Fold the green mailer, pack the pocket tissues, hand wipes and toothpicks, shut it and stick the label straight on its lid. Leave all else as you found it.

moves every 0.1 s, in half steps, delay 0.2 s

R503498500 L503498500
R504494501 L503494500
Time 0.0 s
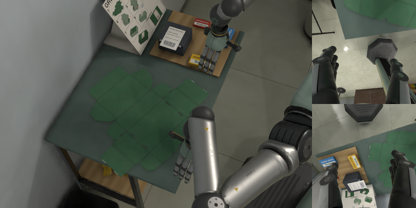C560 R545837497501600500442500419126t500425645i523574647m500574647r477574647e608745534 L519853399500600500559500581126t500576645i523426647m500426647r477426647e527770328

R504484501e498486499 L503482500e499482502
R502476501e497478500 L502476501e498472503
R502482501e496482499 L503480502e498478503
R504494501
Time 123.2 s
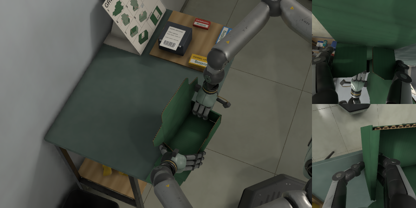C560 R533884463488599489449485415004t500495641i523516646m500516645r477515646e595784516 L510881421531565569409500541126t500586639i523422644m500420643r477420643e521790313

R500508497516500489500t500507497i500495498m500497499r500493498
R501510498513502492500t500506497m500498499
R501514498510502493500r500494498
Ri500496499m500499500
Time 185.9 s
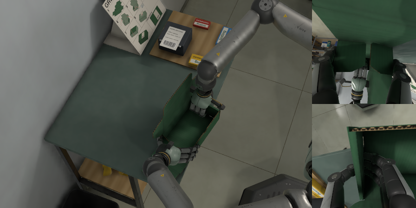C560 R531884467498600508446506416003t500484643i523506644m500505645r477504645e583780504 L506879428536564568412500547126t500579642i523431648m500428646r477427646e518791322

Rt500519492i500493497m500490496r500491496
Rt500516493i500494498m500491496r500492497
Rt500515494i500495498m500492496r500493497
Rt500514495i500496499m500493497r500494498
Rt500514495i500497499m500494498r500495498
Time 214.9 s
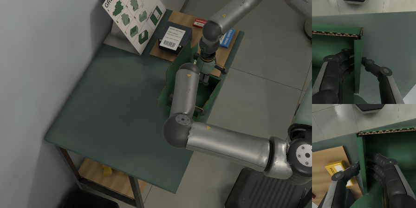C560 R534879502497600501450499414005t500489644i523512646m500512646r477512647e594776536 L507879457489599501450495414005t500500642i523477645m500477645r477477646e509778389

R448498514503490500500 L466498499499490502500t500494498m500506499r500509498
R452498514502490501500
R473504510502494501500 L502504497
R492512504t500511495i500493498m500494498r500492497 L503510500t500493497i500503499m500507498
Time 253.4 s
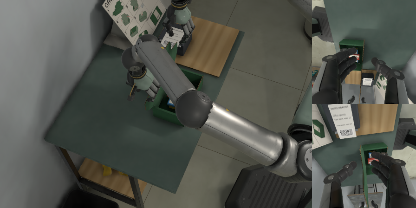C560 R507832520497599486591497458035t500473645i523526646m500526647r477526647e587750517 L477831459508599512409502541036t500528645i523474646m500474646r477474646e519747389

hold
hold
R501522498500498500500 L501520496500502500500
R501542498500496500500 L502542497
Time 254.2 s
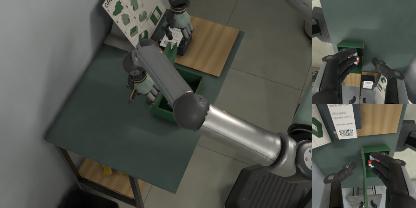C560 R507839521496599487592498460035t500473645i523526646m500526647r477526647e586753519 L477838459508599512410502543036t500528645i523474646m500474646r477474646e517751388

R503528500500498500500 L504528498
R503508500 L504506498500502500500
hold
Rt500501500i500499500m500498500r500498500 Lt500498500i500501500m500501500r500501500
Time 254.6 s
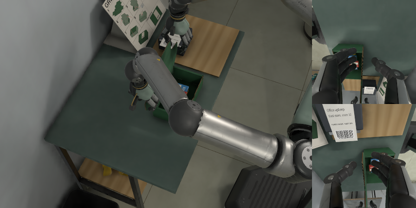C560 R506848521496599487593499462035t500473645i523526646m500526647r477526647e585758520 L478847459507599512410501544036t500528645i523474646m500474646r477474646e514757387

R504498498t500504500i500495500m500495500r500495500 Lt500495500i500504500m500504500r500505500
hold
Rt500504500i500495500m500495500r500495500 Lt500495500i500504500m500504500r500505500
Rt500504500i500495500m500495500r500495500 Lt500495500i500504500m500504500r500505500
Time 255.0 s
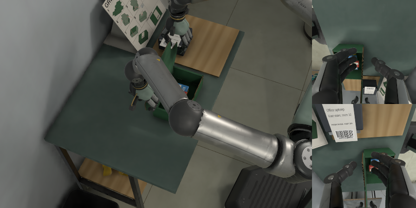C560 R506849521496599487593499462033t500474645i523525646m500524647r477524647e585758520 L478847459508599512411501545033t500526645i523475646m500475646r477475646e514756388

Rt500504500i500495500m500495500r500495500 Lt500495500i500504500m500504500r500505500
Rt500504500i500495500m500495500r500495500 Lt500495500i500504500m500504500r500505500
Rt500504500i500495500m500495500r500495500 Lt500495500i500504500m500504500r500505500
Rt500504500i500495500m500495500r500495500 Lt500495500i500504500m500504500r500505500
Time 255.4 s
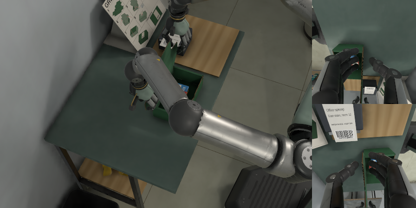C560 R506849521496599487593499462022t500478645i523519646m500518647r477518647e585758520 L478847459508599512411501545023t500521645i523480646m500480646r477481646e514756388

Rt500504500i500495500m500495500r500495500 Lt500495500i500504500m500504500r500505500
Rt500504500i500495500m500495500r500495500 Lt500495500i500504500m500504500r500505500
Rt500504500i500495500m500495500r500495500 Lt500495500i500504500m500504500r500505500
Rt500504500i500495500m500495500r500495500 Lt500495500i500504500m500504500r500505500
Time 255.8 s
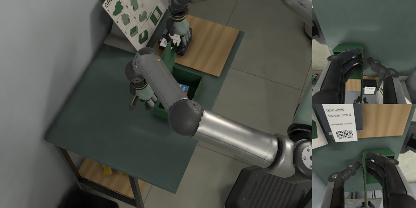C560 R506849521496599487593499462013t500483645i523513647m500513647r477513647e585758520 L478847459508599512411501545013t500515645i523484646m500484646r477487647e514756388

Rt500504500i500495500m500495500r500495500 Lt500495500i500504500m500504500r500505500
Rt500504500i500495500m500496500r500495500 Lt500495500i500504500m500504500r500501500
Rt500504500m500497500 Lt500496500i500504500m500504500
Rt500501499i500500499m500498499r500499499 Lt500501500i500504500m500505500r500499499
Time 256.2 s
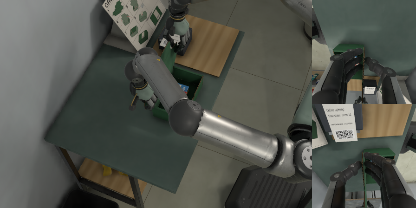C560 R506849521496599487593499462003t500487645i523508647m500507647r477507647e585758520 L478847459508599512411501545003t500510645i523488646m500489646r477492647e514756388

Rt500504498i500499499m500497498r500498498 Li500505500m500499500
Rt500506497i500498499m500495498r500496498 Lt500497498i500500499m500501499r500503499
Rt500507497i500497499m500495498r500496498 Lt500492497i500500499m500502499r500504499
Rt500507497 Lt500490496i500501499m500504499r500505499
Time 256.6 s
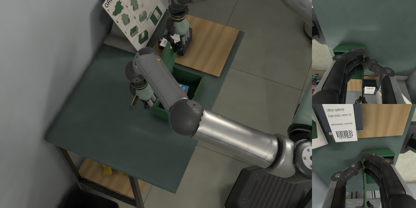C560 R506849521496599487593499462000t500488645i523505646m500506647r477506647e585758520 L478847459508599512411501545001t500510645i523492647m500491647r477491646e514756388

hold
Rm500494498r500496499 Li500503499m500505498
hold
hold
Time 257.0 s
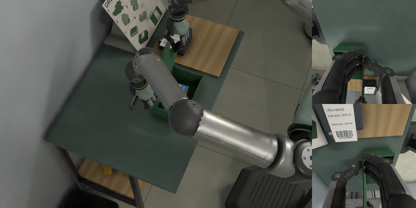C560 R506849521496599487593499462000t500489644i523503645m500506647r477505646e585758520 L478847459508599512411501545000t500508645i523491646m500491647r477492647e514756388

Li500504498
hold
R503496500 Lr500504498
Li500503499
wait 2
R508498496500514500500 L508498496500484500500
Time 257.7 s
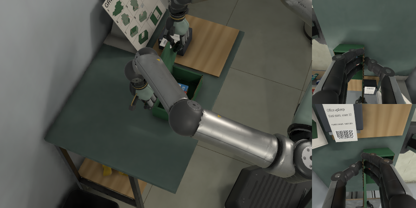C560 R506848521496599487593499462000t500489644i523502645m500506647r477505647e585758520 L478847459508599512411501545000t500508645i523492646m500491647r477493646e514756388

R513498492502530501500 L514498495500470500500
R516498492502536501500 L516498495499464502500
R514496491500536500500 L518498496499464502500
R514498491500534500500 L517500497500464500500
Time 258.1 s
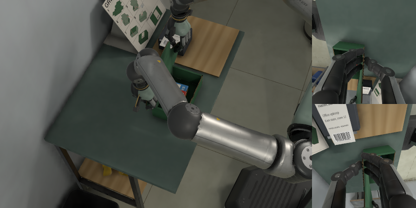C560 R508848520494599488586499450000t500489644i523502645m500505647r477505647e587758523 L479847458506599513405502532000t500508645i523492646m500491647r477492646e513757385

R513498489500536500500 L515500496500462500500
R511498488500536500500 L517500497500464500500i500501500r500507498
R511498488500534500500 L517498500499464502500
R509498487500536500500 L516498502499464502500
